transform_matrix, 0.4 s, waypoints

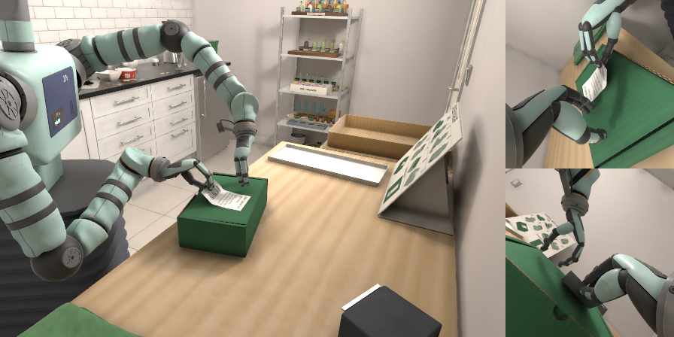R 431 -77 116, 71 -23 -67, 64 -21 74, 0, tips 12 33 103, 17 42 104, 3 41 104. L 528 -23 109, 16 -6 -98, 22 98 -2, 40, tips 13 -13 105, 18 -65 106, 3 -66 105. Base. Camera 429 -884 528, 13 90 -41, 99 -13 2
right matrix: 0.311 0.636 0.706 0.431 0.950 -0.207 -0.232 -0.077 -0.001 0.743 -0.669 0.116; gripper: 0.000; thumb: 0.012 0.033 0.103; index: 0.017 0.042 0.104; middle: 0.003 0.041 0.104
left matrix: -0.963 0.215 0.165 0.528 0.209 0.976 -0.056 -0.023 -0.173 -0.019 -0.985 0.109; gripper: 0.040; thumb: 0.013 -0.013 0.105; index: 0.018 -0.065 0.106; middle: 0.003 -0.066 0.105
base: 0.000 0.000 0.000

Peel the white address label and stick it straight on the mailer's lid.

right matrix: 0.311 0.636 0.706 0.438 0.950 -0.210 -0.230 -0.081 0.001 0.742 -0.670 0.131; thumb: 0.012 0.043 0.099; index: 0.017 0.035 0.101; middle: 0.004 0.038 0.102
left matrix: -0.962 0.217 0.164 0.529 0.211 0.976 -0.052 -0.018 -0.171 -0.016 -0.985 0.095; thumb: 0.013 -0.013 0.104; index: 0.018 -0.066 0.106; middle: 0.003 -0.066 0.106
base: 0.000 0.000 0.001
